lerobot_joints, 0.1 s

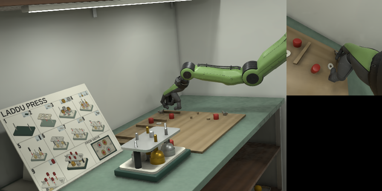R joints 40 27 59 -70 34, 647 -465 35, 1 -1 -100, 70 -72 1, 20, tips 16 22 106, 17 71 107, 6 44 75, -10 40 66. Torso joints 729. Base. Camera 824 1420 521, -2 -98 -21, -99 5 -10
{"j1.pos": 40.2, "j2.pos": 26.5, "j3.pos": 58.8, "j4.pos": -69.6, "j5.pos": 34.0, "grip.pos": 21, "thumb_x.pos": 16.4, "thumb_y.pos": 22.1, "thumb_z.pos": 106.1, "index_x.pos": 16.8, "index_y.pos": 71.3, "index_z.pos": 107.4, "middle_x.pos": 6.3, "middle_y.pos": 43.6, "middle_z.pos": 74.5, "ring_x.pos": -10.3, "ring_y.pos": 40.3, "ring_z.pos": 66.5, "t1.pos": 729.4, "forward.pos": 0.0, "left.pos": 0.0, "turn_left.pos": 0.0}

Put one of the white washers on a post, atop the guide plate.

{"j1.pos": 39.5, "j2.pos": 26.1, "j3.pos": 56.1, "j4.pos": -65.6, "j5.pos": 33.6, "grip.pos": 21, "thumb_x.pos": 16.7, "thumb_y.pos": 22.5, "thumb_z.pos": 106.3, "index_x.pos": 16.5, "index_y.pos": 70.8, "index_z.pos": 107.1, "middle_x.pos": 6.3, "middle_y.pos": 43.4, "middle_z.pos": 74.1, "ring_x.pos": -10.3, "ring_y.pos": 40.6, "ring_z.pos": 66.2, "t1.pos": 729.5, "forward.pos": 0.0, "left.pos": 0.0, "turn_left.pos": 0.0}
